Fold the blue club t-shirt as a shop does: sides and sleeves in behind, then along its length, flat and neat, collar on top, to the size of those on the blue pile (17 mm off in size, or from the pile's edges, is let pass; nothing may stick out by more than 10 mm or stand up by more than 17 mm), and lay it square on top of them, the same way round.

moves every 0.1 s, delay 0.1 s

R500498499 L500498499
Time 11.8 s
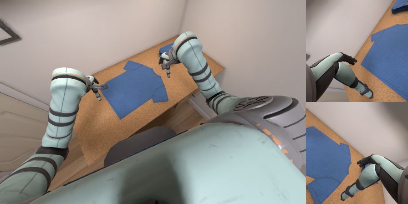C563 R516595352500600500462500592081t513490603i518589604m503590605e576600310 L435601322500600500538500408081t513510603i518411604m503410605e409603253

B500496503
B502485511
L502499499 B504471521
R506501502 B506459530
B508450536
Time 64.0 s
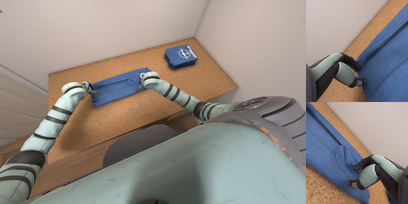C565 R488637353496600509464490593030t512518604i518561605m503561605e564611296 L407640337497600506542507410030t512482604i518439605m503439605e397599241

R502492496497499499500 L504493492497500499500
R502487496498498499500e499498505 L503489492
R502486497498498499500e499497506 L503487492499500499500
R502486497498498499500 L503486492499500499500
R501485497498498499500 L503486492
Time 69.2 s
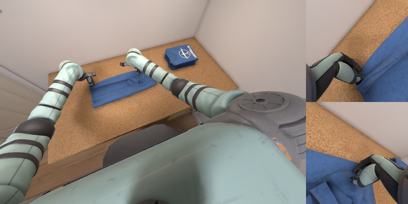C565 R478642377496598482519518597012t512527604i518552605m503552605e535595316 L404642351510597478541476412007t512471604i518451604m503450605e405588266

R500499496503500499500t500495500i500508500m500508500 L503500495507500503500t500506500i500491501m500494500
R500499496503500499500t501497500i500505500m500505500 L502500495505500502500i500493501
R500499496t501493500i500509500m500508500 L502499496504500502500t500506500i500491500m500494500
R500499497502500500500i500506500 L502500496503500501500m500496500
R500499497t500491500i500509500m500508500 L502500496502500501500t500506500i500491500m500495500
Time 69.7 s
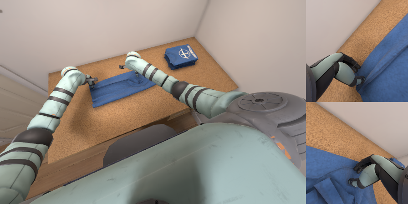C565 R478641375498599489519511597028t513520605i518561605m504561605e536597314 L405642349505599490542489410024t512478604i518439605m503442605e402592259

R500499496501500500500i500506500 L502499496502500501500i500497500
R500499496501500500500t500491499i500508500m500508500 L502499496t501508500i500497500m500494500
R500499496501500500500t500496500i500507500m500507500 L502499496501500501500t501507501i500501501m500494501
R500499496501500499500t500497500i500508500m500508500 L502499496t501509500i500499500m500492500
R500499496501500499500t500497500i500507500m499507500 L502499496501500500500t500507500m500493501
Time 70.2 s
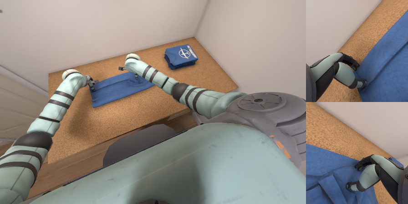C565 R478641374498600491519509598047t513511604i518570605m504571605e537598313 L405642347503600493542493410039t513486605i518434606m503436605e402594256

R500500497501500500500t500497500i500506499m499506500 L502499497501500500500t500509500i500496500m500491501
R500500497t500496500i500506499m500505500 L502499497t500503500
R500499497501500500500t500495500m500505500 L502499497501500500500t500502500i500494500m500490500
R500499497i500504500 L502499497t500501500i500495500m500491500
R500499497t500495500i500504500m500505500 L502499497t500503500i500493499m500490499
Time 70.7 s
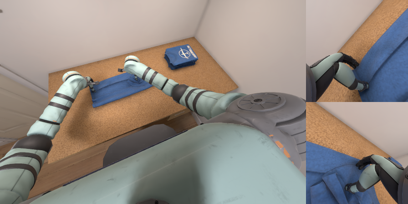C565 R477641372499600493519507598058t513507604i518578604m503577604e537599312 L406642346503600495542494409053t513493604i518429605m503427605e401595254

R501499497i500503501m500504501 L501499497
R501499497501500500500t500495500i500504500m500506501 L501499498i500496500
R500499496i500502500m500504501 Lm500499500
R500499496t500495500i500504500m500506500 Lm500501501
R500499497t500496500i500501501 L501498499500500501500i500501500m500505501
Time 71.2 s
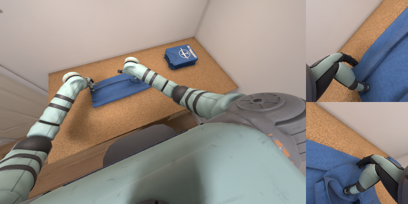C565 R477641371499600495519506598070t513500604i518583605m503583605e537600310 L406642345503600495542494409064t513496604i518422605m503418604e401596253

R500499497t500495500i500500501m500506499 Lm500506501
R500499496t500496500 L501499499500500500500i501502500
R500499496501500500500t500495500i500502500m500507500 Li500502500
R500499496m500505500 Li500502500
R500499496t500496499i500504499m500506500 Li500502500
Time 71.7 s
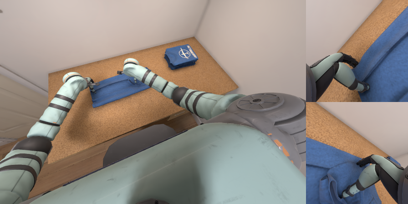C565 R477641369499600495519505598081t512493604i518587605m503591605e537601309 L407642345503600495542495409060t513496604i518423605m503424606e401596252

R500499497 Lm500502499
R501499498m500502500
hold
Ri500499500m500499500
Ri500499500m500498500 Lm500499500
R501499499501500500500m500497500 Lm500499501
R500497497504499499500
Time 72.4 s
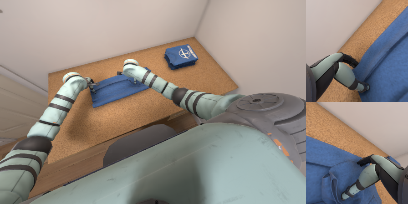C565 R477641368499600495519505598081t512490603i518589604m503593605e537602309 L407642345503600495542495409059t513496604i518425605m503425605e401596252

R499495495508498499500m500497500
R499493495511498498500
R499494495510498498500e506501500 Li499501501
R499496494506498499500
R500498493
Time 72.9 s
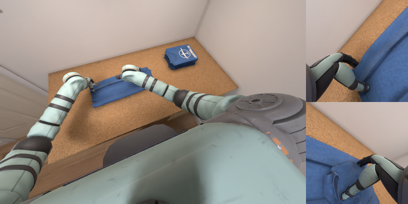C565 R476640367502599510516490598081t512490603i518589604m503590605e540603307 L407642345503600495542495409059t513496604i518425605m503424606e401596252

R500499493 Li500501500
R500499493
R499498492
R499499492
R500499492
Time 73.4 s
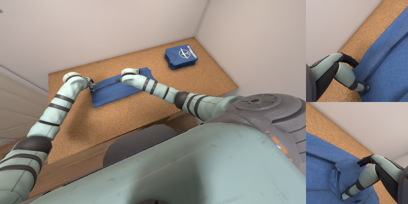C565 R475639363502599512515488598081t512490603i518589604m503590605e540605305 L407642345503600495542495409059t513496604i517425606m503425606e401596252

R500499492
R500499493
R500498493 L500498500
R500494492 L500494500
R500490492 L501490499i500500499
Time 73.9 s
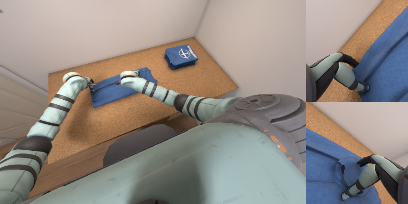C565 R475639359502599512515488598081t512490603i518589604m503590605e540607303 L406642345502600495542495409059t513496604i518425606m503425606e401596253

R500488493 L501488499
R500488494t500501500m500499500 L501488499i500499500
R500488495499499500500 L501487498501500501500e495496500
R500487497498497500500i500498501m500498501 L502487497
R501487498498495500500 L502487496501500501500
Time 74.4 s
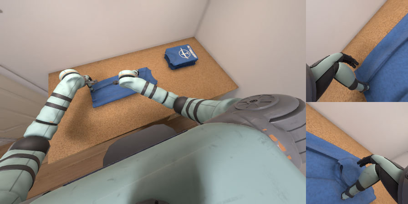C565 R475634356502599511514489598081t512491603i518589604m503589605e539608300 L406636345502600496542496409059t513496604i518425605m503425606e399594252

R501486499498495500500t500502501i500498501m500497500e503497506 L502486496502500501500
R501486499498496500500m500498500e502496506 L502486496
R501486499498496501500i500498501m500498500 L502486497502500500500
R501487499498495501500 L502486497502500501500
R501487498498496500500t500501500e501496508 L502487497
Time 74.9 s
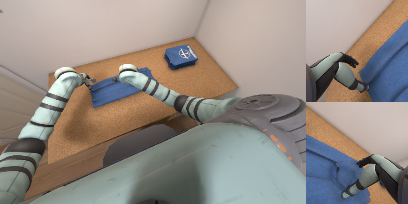C565 R474627355500600507506493600081t513492604i518586605m503586605e540607302 L407630343501600499542499409059t513496604i518425605m503425606e398594251

L501491498
R501497500499499500500 L501496499
hold
hold
R500498499m500499500
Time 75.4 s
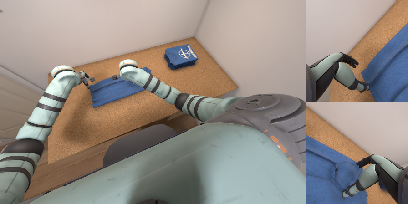C565 R475624355500600505502495600079t513493604i518585606m503586605e541606304 L407626343500600500542500409059t513496604i518425605m503425606e397593250

R500498500500501500500t500502501m500498500e500496506
R499498502t500505501m500499500e500494509
R499498504499502500500t500513502i500495501m500497500e499493509
R499498506498503501500t500502500i500498500e498493509
R498498506498503501500t500501499m500495500e496493509
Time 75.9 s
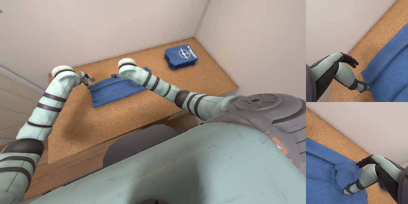C565 R474624357500600504504496600068t513501606i518581607m504583605e540604307 L407627343500600500542500409059t513496604i518425605m503425606e397593250

R497499507498503500500m500496500e495492509
R497499508498504500500t500501499i500501498m500495500e494491509
R497499508498505501500t500503500i500496499m500495500e493492507
R497500508498505501500t500504500m500495500
R498502508498505501500t500505500i500494499m500495500
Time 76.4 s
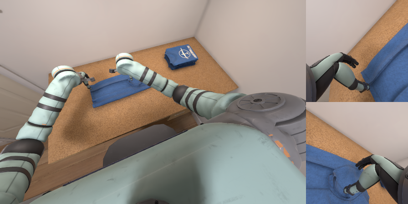C565 R472624361499600499512501599062t513502605i517577606m504576605e537600311 L407627343500600500542500409059t513496604i518425605m503425606e397593250

R498503508498505501500t500504500i500497499m500495500
R498504507498505501500t500504500m500495500
R498504505497505501500t500504500i500496500m500495500
R499505505497505501500t500504500i500495500m500495500
R500507505498505500500t500506500i500495500m500495500
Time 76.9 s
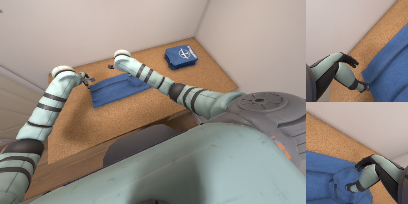C565 R470627365498600494522506597049t513508605i517571605m504568605e533598312 L408627343500600500542500409059t513496604i518425605m503425606e397593250

R499508503498505500500t500504500i500495500m500495500
R499508502498504501500t500506500i500495500m500495500
R500509502498504501500t500504500i500495500m500495500
R501509502498505501500t500504500i500495500m500495500
R501508501498504501500t500504500i500495500m500496500
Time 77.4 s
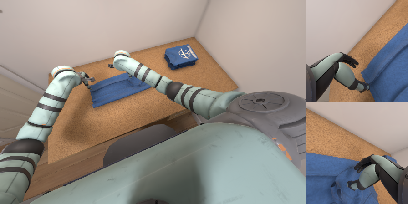C565 R469633367497599490530511595034t513515605i517563605m504561605e529596312 L408627343500600500542500409059t513496604i518425605m503425606e397593250

R501508501498503500500t500504500i500495500m500496500
R501506500499503500500t500505500i500495500
R500504499499502501500t500505500m500498500
R501502499t500504499m500498499
R501501500t501514496i500491497m500495498
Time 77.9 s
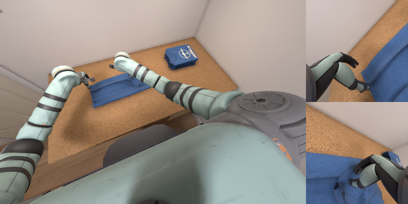C565 R469637367495599487535514593022t513521605i517556605m504556605e528595312 L408627343500600500542500409059t513496604i518425605m503425606e397593250

R501504500t500503499i500498499m500499499
R501507499500501500500t500509498i500494499m500497500
R501506499t499495502i500504502m500502501
R501504499
R501503499
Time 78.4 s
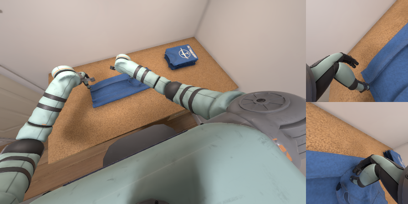C565 R469640368495599487536514592010t513529603i517551604m504553605e527595312 L408627343500600500542500409059t513496604i518425605m503425606e397593250

Ri501503500
R501500499m500502501
Ri501504500
Ri500504501m499502501
hold
Rm499503501
Ri500504501
Rt500497500i500506501m500505501
R501500498501500500500i501507501m500506501
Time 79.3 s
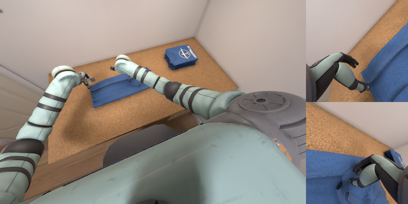C565 R469641368495599487536514592018t512524605i518554605m503555605e527595312 L408627343500600500542500409059t513496604i518425605m503425606e397593251

R501500497503500499500i501507501
R501501497503500499500t500496500i501509501m500508501
R500501497502500499500t500498500
R500500496502500499500t500495500i500511500m500510501
R501501496t501498500i500508500m500507501
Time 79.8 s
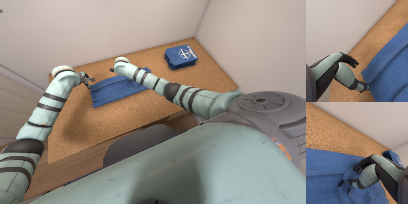C565 R468641367496600491536509593028t512520605i518560606m503560605e527596311 L407627343500600500542500409059t513496604i518425605m503425606e397593251

R501501497501500499500t501494500i500511499m500510500
R501501497501500499500t500497500i500507499m500507500
R500501497501500500500t500493500i500510499m500511500
R500500497501500500500t500496500i500507500m500508501
R501500497501500500500t500493500i500509500m500510500
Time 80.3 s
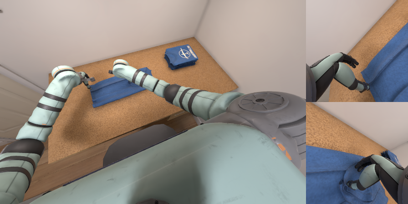C565 R468641365498600494536506593043t513514605i518570605m504569605e527597310 L408627343500600500542500409059t513496604i518425605m503425606e397593251

R501501497501500500500t500496500i500506500e501499502
R500501497t500494500i500507499m500510500
R500500497500500500500t500495500
R501500497t500492500i500506500m500510501
R501500497501500500500
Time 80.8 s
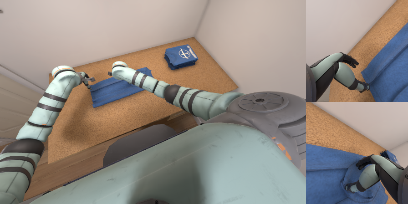C565 R467642364498600496536504593059t513507605i518579604m504577604e527597310 L407627343500600500542500409059t513496604i518425605m503425606e397593251

R500500496t500495500i500505500m500509500
R500501496500500500500t500496500i500504500m500509500
R501501497t500496500i500504500m500509499
R501500497500500500500t500496500i500503500m500508499
R500501497t500496500i500502500m500508499
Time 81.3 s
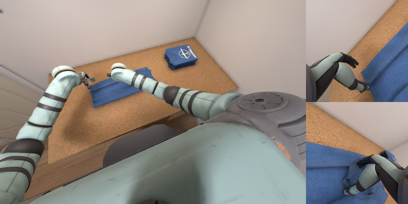C565 R467642362499600498536502593075t512498605i518586605m504585605e527598309 L407627343500600500542500409059t513496604i518425605m503425606e397593251

R500501497500500500500
Ri500499500m500503500
Ri500498501m500501501
Rt500504501m500499501
Rt501516502i500491503m500492502
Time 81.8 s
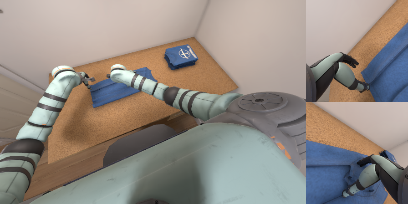C565 R466642361499600499536502593081t512494605i518588604m504590605e527599308 L407627343500600500542500409059t513496604i518425605m503425606e397593251

R502499499t501526501i500484504m500488501
R502498499t500495499i500498500m500497500
R501495499t500492499i500502499
R501491499t500500499i500497500m500498500
R501487499t500492498i500503499m500499500
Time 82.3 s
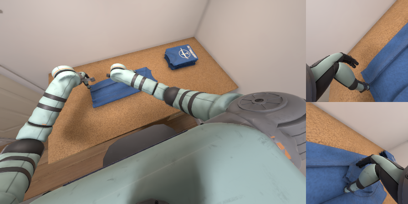C565 R466640361499600498536502593069t513502606i518582606m504585605e527599307 L408627343500600500542500409059t513496604i518425605m503425606e397593250

R501485499i500503499
R501486499m500501500
R501491500500499500500
R501494500500497500500t500499500i500499500m500499500
R501494501500494500500m500499500
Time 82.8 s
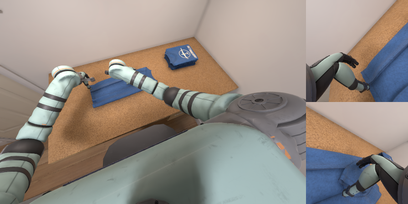C565 R467635361499600498535502594076t513495604i518584605m504584605e526599307 L407627343500600500542500409059t513496604i518425605m503425606e397593250

R501492503500492500500t500502500i500497500m500497500
R502489504501489500500t500508501i500496501m500498500
R502488504501486500500t500502500i500498500m500498500e515495514
R502487505500484500500t500506501i500496500m500498500
R502486506500484501500t500516501i500490501m500494500
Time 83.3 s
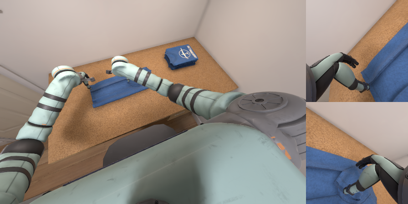C565 R467630363500600499515501599068t513499605i518580606m504581605e532598311 L408627343500600500542500409059t513496604i518425605m503425606e397593250

R502486506500484501500t500502500i500498500m500497500
R502486505500484500500t500505500i500496500m500497500
R502485505500484500500t500493499i500503499m500498500
R502486506500484500500t500500499i500500499
R502487506500484500500t501514499i500491500m500493500
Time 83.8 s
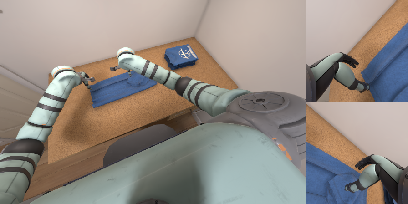C565 R467623367500600499483501599058t513505605i518575606m504576605e540594318 L407627343500600500542500409059t513496604i518425605m503425606e397593250

R502487505500485501500t500501499i500497500m500497500
R501488504500488501500t500504500i500495500m500496500
R501491503501490500500t499494500i500503500m499500500
R501494502501493500500t500496500
R501496500500496501500m500501500
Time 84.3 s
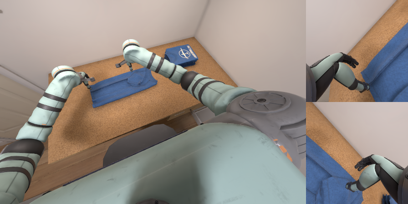C565 R468618369500600500460500592049t513509605i518570606m503571605e545590323 L407627343500600500542500409059t513496604i518425605m503425606e397593250

R501497499
hold
hold
B500499500
B500492500
B500480500
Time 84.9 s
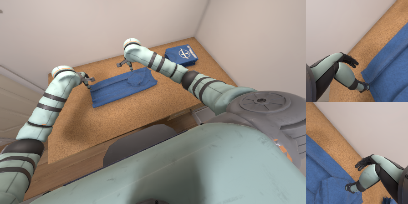C565 R468617370500600500458500591053t513507605i518572606m503572605e547590323 L408627343500600500542500409059t513496604i518425605m503425606e397593250

B500466499
B500454499
R507499502 B500446499
B500442499
B500442498
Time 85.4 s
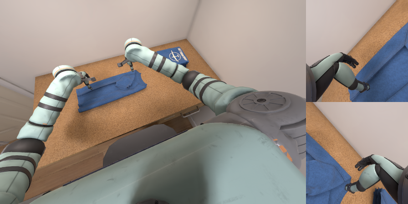C565 R468617370499600500458500591053t513507605i518572606m503572605e544590322 L408627343500600500542500409059t513496604i518425605m503425606e394593249

R497498498500500499500 L498499498501500500500 B500445498
B500452499
L498499498 B500463500
B500476500
B500489499
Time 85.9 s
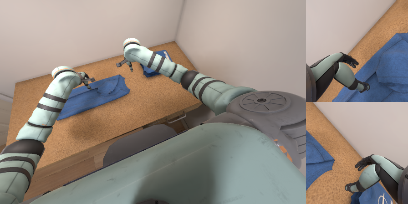C565 R467617369499600499458500591053t513507605i518572606m503572605e543589322 L406626342499600500542500409059t513496604i518425605m503425606e394594249

hold
hold
hold
hold
hold
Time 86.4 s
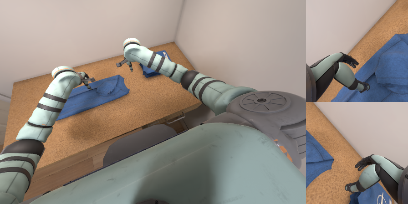C565 R468617370500600500458500591053t513507605i518572606m503572605e547589324 L408627343500600500542500409059t513496604i518425605m503425606e398594250

hold
hold
R500498498
Re501497503
Re499499500
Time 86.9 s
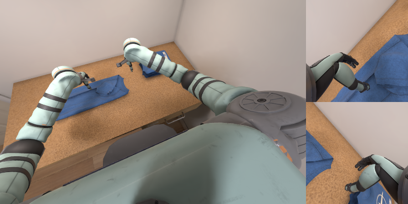C565 R468617369500600500458500591053t513507605i518572606m503572605e546589323 L408627343500600500542500409059t513496604i518425605m503425606e397594250

hold
hold
R500499499 L503498499
R498499500500500501500t500501500m500499500 L504498498500500501500t500499500i500501500m500501500
R496498500499500502500t500503500i500499500 L507497497500500502500
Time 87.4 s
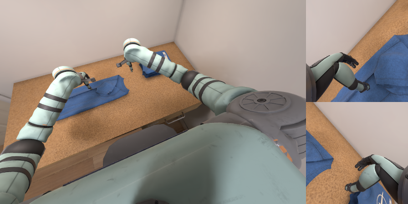C565 R467617370500600499458500591053t513507605i518572606m503572605e546590323 L408627343500600500542500409059t513496604i518425605m503425606e397594250

R495498500499499503500t500501500i500500499 L512496497500500503500m500502500
R493498501498499505500t500503500i500499500m500499500 L516496496499500504500t500495500i500502500
R491498501498499506500t500510499i500494499m500496499 L520496495499500504500t500498500i500501500
R489499501498499506500t500502500i500498500m500499500 L523496495499500505500t500495500i500503500m500502499
R488500501497499507500t500508499i500493500m500496500 L526496495499500507500t500487499i500509500m500505499
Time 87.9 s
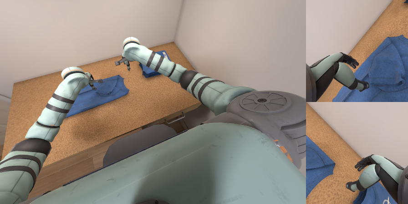C565 R463617370492600496456500590043t513513604i518568605m503569605e545589323 L416626341493600499542502409054t513493604i517427605m503427606e400596251

R486501501496499509500t500497500i500501500m500499500 L528495494499499508500t500499500i501500500m500501500
R486502501496499510500t500498500i500499500m500498500 L530496493498499508500t500492500i500505500m500504500
R486502501496499510500i500501500 L530498494498500508500t500504500i500499500m500501500
R486503501496498510500t500500501i500499500m500498500 L529499495498500509500t500502500i500501500m500502500e521505511
R487504501496498510500t500504500i500498500m500499500 L528500495498500509500i500501500m500502500e521504511
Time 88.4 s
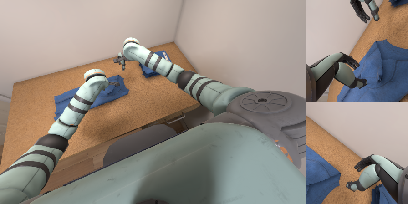C565 R454619371476596488454500589042t513512604i518567605m504567605e542589323 L431625338478597496542506409043t513487604i518432606m504431605e411600256

R488505501497499510500t500502500m500499500 L526500495499500508500t500499500i500502500
R488506501497499510500t500505499i500497500m500498500 L525501495499500508500t500497500m500501500
R489507500496499510500t501512498i500492499m500495499 L523502496498500509500t500488499i500507499m500503500
R490507500496499511500t499500500i500499500m500500501 L521504497498500509500t500498500i500503500m500503500
R491508500496499511500t500507499i500495500m500497500 L520505497499499509500t500490498i500507499m500505499
